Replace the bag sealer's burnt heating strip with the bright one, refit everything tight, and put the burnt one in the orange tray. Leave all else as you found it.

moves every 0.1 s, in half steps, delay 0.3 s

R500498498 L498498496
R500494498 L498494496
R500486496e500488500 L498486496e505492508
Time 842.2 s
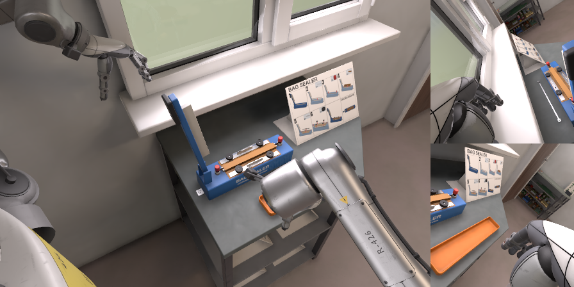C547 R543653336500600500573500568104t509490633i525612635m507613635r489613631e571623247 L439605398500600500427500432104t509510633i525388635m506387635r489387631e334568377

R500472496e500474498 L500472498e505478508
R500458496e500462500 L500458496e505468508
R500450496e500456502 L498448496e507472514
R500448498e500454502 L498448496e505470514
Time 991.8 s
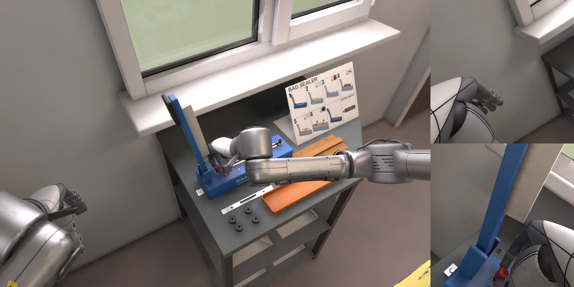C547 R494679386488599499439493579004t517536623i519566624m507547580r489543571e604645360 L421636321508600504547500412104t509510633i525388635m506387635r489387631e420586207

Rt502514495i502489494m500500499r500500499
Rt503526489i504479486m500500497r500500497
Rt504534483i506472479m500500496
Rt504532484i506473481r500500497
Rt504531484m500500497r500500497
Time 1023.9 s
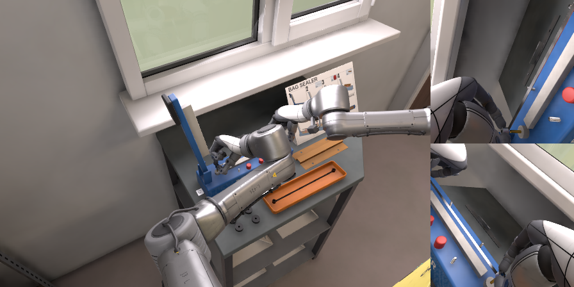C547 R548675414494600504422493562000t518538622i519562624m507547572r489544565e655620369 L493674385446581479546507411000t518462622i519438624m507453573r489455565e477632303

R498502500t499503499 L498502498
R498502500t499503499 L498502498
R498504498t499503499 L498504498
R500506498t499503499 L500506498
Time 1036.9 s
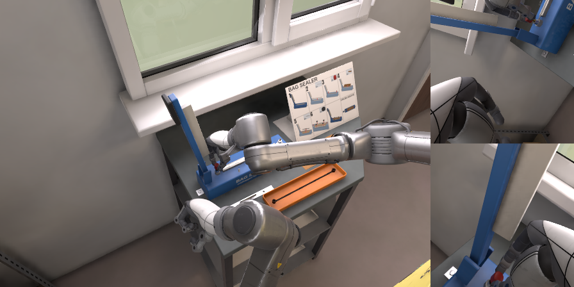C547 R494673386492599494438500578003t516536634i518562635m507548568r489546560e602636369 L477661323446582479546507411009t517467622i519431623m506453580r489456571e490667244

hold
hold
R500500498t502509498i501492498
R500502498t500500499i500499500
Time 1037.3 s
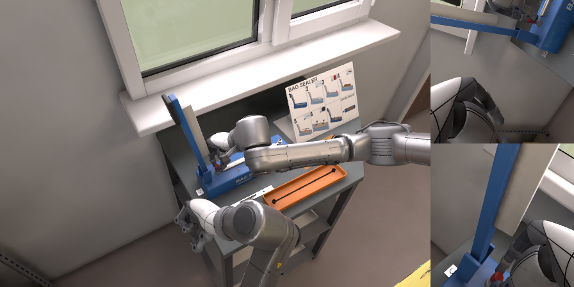C547 R494674386492599494438500578003t516536634i518562635m507548568r489546560e602637368 L477661323446582479546507411009t517467622i519431623m506453580r489456571e490667244

R500502498t500499500i500501500
hold
Rt500499500i500501499
hold
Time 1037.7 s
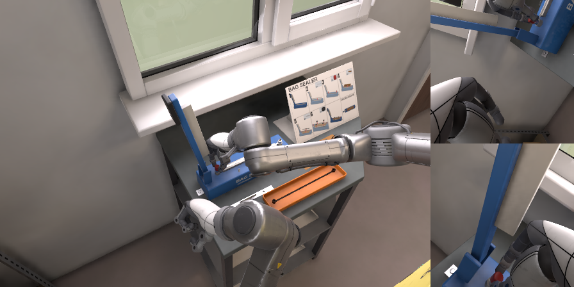C547 R494675386492599494438500578005t516535634i518563636m507548568r489546560e602637368 L477661323446582479546507411009t517467622i519431623m506453580r489456571e490667244

R502492498t499496500i499505500m500500501
R500484498i499506500m500501504r500498505
R500474500m500500505r500497507
R498472502t500500501i499502500m500498508r500497507
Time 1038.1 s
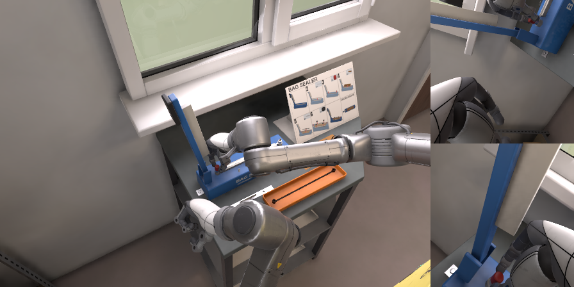C547 R494675386492599494438500578007t516533634i518565635m507548568r489546560e602637368 L477661323446582479546507411009t517467622i519431623m506453580r489456571e490667244

R491480511t500501500m500498506r500499506
R485490517t500501500m500501504
R487498517m500500502
R491500511m500500502r500500501
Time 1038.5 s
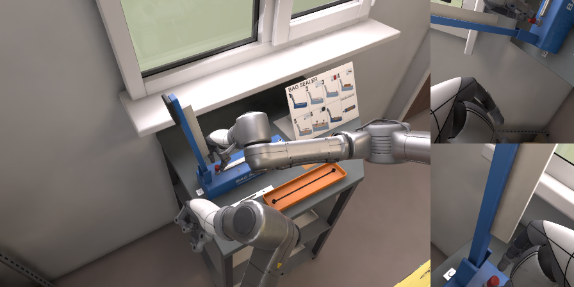C547 R493670386492599494438500578013t515530634i517570635m507547575r489543568e601635369 L477661323446582479546507411009t517467622i519431623m506453580r489456571e490667244

R496504504
R500506498m500500502
R502512498
R500516498
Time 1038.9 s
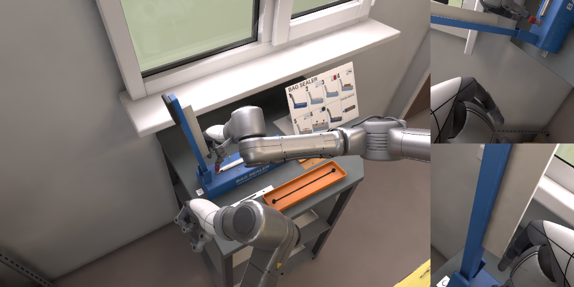C547 R491670390492599494438500578012t515531634i516571635m507547578r489543571e599634370 L477661323446582479546507411009t517467622i519431623m506453580r489456571e490667244

R500524498
R500530500
R498532502
R498536502500502500500t500500501
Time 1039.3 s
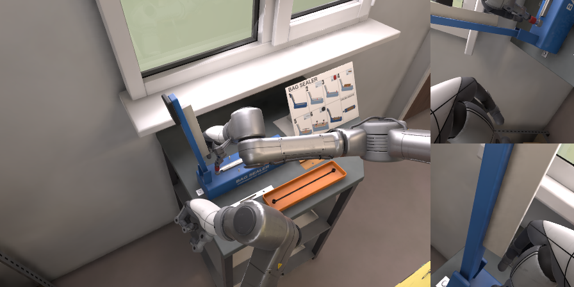C547 R491671390492599494438500578012t515531634i516570635m507547580r489543571e599635369 L477660322446582479546507411009t517467622i519431623m506453580r489456571e490667244

R502536496
R507536491
hold
R500536498
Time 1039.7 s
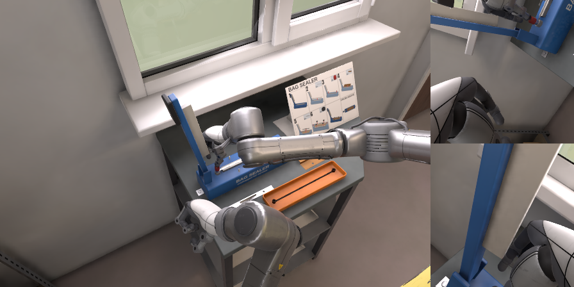C547 R491672390492599493438501578013t515530634i516570635m507547580r489543571e598634369 L477661322446582479546507411009t517467622i519431623m506453580r489456571e490667244

hold
hold
hold
R502522498e508506497
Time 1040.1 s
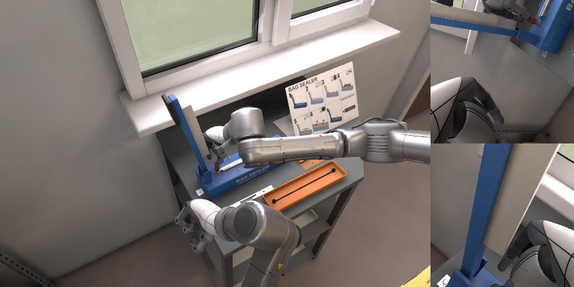C547 R491672390492599493438501578011t515531634i516570635m507547580r489543571e598635369 L477661322446582479546507411009t517467622i519431623m506453580r489456571e490667244

R502508498
R500502498t500498502
R502498496
R502490496
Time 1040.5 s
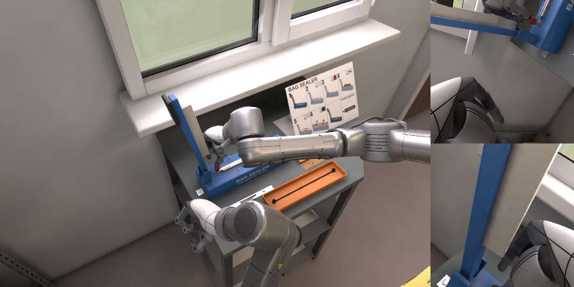C547 R491672390492599492438501578011t515531634i516570635m507547580r489543571e598634370 L477661322446582479546507411009t517467622i519431623m506453580r489456571e490667244

R504484496502498502500 L502498496
R514480499500490500500t500500499
R530482502500480500500t500501499
R553490508500468500500
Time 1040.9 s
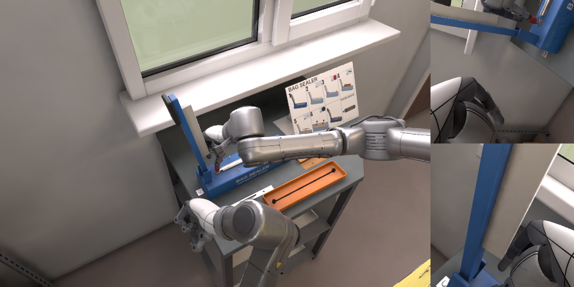C547 R491670390492599493438500578013t515530636i516570635m507547580r489543571e599634371 L477661323446582479546507411009t517467622i519431623m506453580r489456571e490667244

R571500509500456500500
R587508512500448500500
R593510513498444502500e610442528
R593510513498444500500
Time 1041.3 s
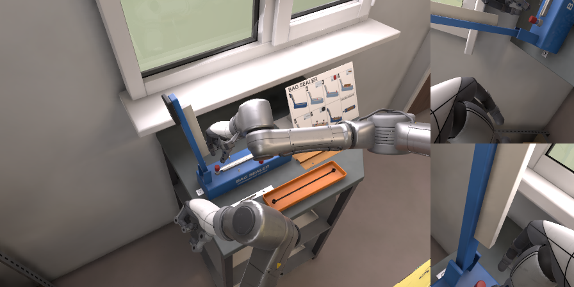C547 R498668391494599492425500566012t515531635i516570635m507547580r489543571e612629375 L477661322446582479546507411009t517467622i519431623m506453580r489456571e490667244

R585508512498446500500
R571508509498456500500
R557508508498464500500
R540510505498474500500
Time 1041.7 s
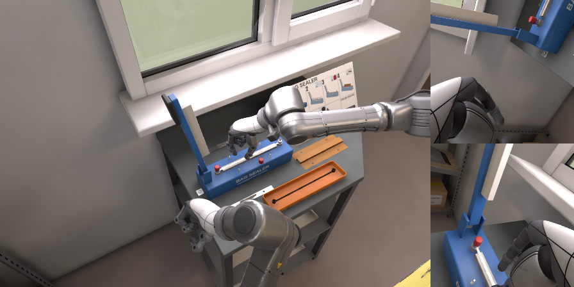C547 R517670393497600491405500532012t515531635i516570635m507547580r489543571e632617380 L477661323446582479546507411009t517467622i519431623m506453580r489456571e490667244

R526510502498480500500
R514510499500488498500
R508508499500492498500
hold
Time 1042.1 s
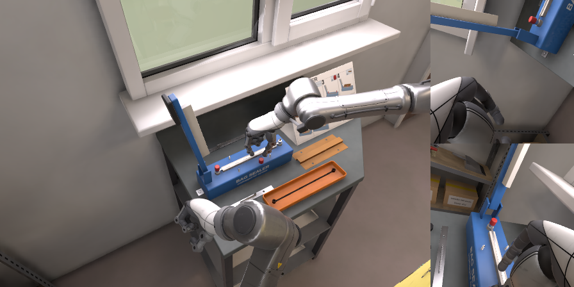C547 R529673395499599489400500507012t515531635i516570635m507547580r489543571e639609382 L477661323446582478546507411009t517467622i519431623m506453580r489456571e490667244

hold
hold
hold
hold
